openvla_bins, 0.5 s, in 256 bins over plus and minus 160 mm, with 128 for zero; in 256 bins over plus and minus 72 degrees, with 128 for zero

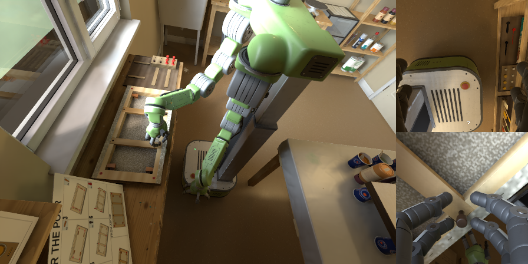R -203 41 903, -15 55 82, 73 -50 47, 20, tips 19 -18 146, 18 18 147, -18 19 147, -18 -18 146. L -9 359 1055, -14 56 82, -98 -21 -2, 126, tips 18 74 147, 18 -74 147, -18 -74 147, -18 74 147. Base. Camera 1636, 14 -56 -82

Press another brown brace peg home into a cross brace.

128 122 120 128 128 128 41 128 128 128 128 128 128 128 128 128 128 128 128 128 128 128 128 128 128 255 128 128 128 128 128 128 128 128 128 128 128 128 128 128 128
